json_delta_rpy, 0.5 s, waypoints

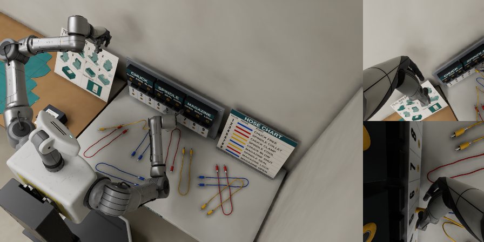R 741 -74 75, 59 69 -42, -8 -47 -88, 19, tips 15 24 122, 18 73 123, 7 46 76, -11 45 67. L 631 239 526, 0 0 -100, -100 0 0, 11, tips 16 -31 122, 18 -70 124, 7 -47 80, -10 -44 72. Base. Camera -209 -598 1715, 50 22 -84, 52 -85 8

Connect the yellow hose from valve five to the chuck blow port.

{"right": {"position": {"x": -95.8, "y": -18.7, "z": 22.2}, "rotation": {"roll": -3.2, "pitch": -0.3, "yaw": 7.5}, "grip": 0.13, "thumb": {"thumb_x": 0.8, "thumb_y": 5.1, "thumb_z": 0.3}, "index": {"index_x": 0.5, "index_y": -2.5, "index_z": -0.2}, "middle": {"middle_x": 0.0, "middle_y": 0.9, "middle_z": 3.1}, "ring": {"ring_x": 0.0, "ring_y": -1.5, "ring_z": 4.5}}, "left": {"position": {"x": -1.3, "y": -0.8, "z": 0.8}, "rotation": {"roll": 0.1, "pitch": 0.0, "yaw": 0.0}, "grip": 0.10, "thumb": {"thumb_x": -0.3, "thumb_y": 0.1, "thumb_z": 0.0}, "index": {"index_x": -0.2, "index_y": -0.1, "index_z": 0.0}, "middle": {"middle_x": -0.1, "middle_y": -0.1, "middle_z": 0.3}, "ring": {"ring_x": 0.0, "ring_y": 0.7, "ring_z": -0.5}}, "base": {"forward": 0.1, "left": 0.0, "turn_left": 0.0}}
